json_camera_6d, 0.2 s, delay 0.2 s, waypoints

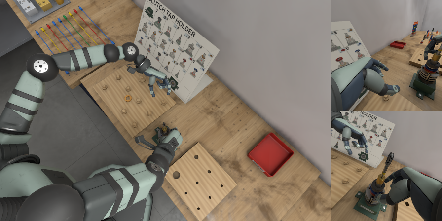R 4 91 732, -24 -2 97, 82 -54 19, 24, tips 13 14 104, 13 65 105, 5 37 62, -8 34 55. L -20 -70 796, 11 91 39, -99 14 -3, 32, tips 13 -9 105, 13 -70 105, 5 -37 62, -9 -34 56. Base. Camera 847, -3 -38 -93
{"right": {"position": [0.004, 0.091, 0.732], "rotation": [-0.523, -0.839, -0.149, 0.817, -0.543, 0.195], "gripper": 0.024, "thumb": [0.013, 0.014, 0.104], "index": [0.013, 0.065, 0.105], "middle": [0.005, 0.037, 0.062], "ring": [-0.008, 0.034, 0.055]}, "left": {"position": [-0.020, -0.070, 0.796], "rotation": [0.078, 0.383, -0.921, -0.990, 0.135, -0.027], "gripper": 0.032, "thumb": [0.013, -0.009, 0.105], "index": [0.013, -0.070, 0.105], "middle": [0.005, -0.037, 0.062], "ring": [-0.009, -0.034, 0.056]}, "base": [0.000, 0.000, 0.000]}

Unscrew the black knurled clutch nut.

{"right": {"position": [-0.003, 0.083, 0.739], "rotation": [-0.518, -0.842, -0.149, 0.817, -0.539, 0.204], "gripper": 0.026, "thumb": [0.012, 0.012, 0.104], "index": [0.012, 0.066, 0.105], "middle": [0.005, 0.037, 0.063], "ring": [-0.008, 0.034, 0.056]}, "left": {"position": [-0.020, -0.071, 0.797], "rotation": [0.085, 0.385, -0.919, -0.990, 0.139, -0.034], "gripper": 0.032, "thumb": [0.013, -0.009, 0.105], "index": [0.013, -0.070, 0.106], "middle": [0.005, -0.037, 0.062], "ring": [-0.009, -0.034, 0.055]}, "base": [0.000, -0.001, 0.000]}
